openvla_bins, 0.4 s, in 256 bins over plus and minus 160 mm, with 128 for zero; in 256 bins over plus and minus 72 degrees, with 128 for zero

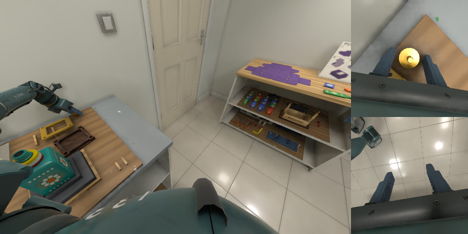R 425 24 274, -1 73 68, 64 -52 56, 63. L -582 -27 678, 9 40 91, 98 14 -16, 54. Base. Head 12 43. Camera 475, 0 -73 -68

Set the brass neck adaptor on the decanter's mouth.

128 128 128 128 128 128 145 128 129 131 128 128 128 125 128 128 128 128 128
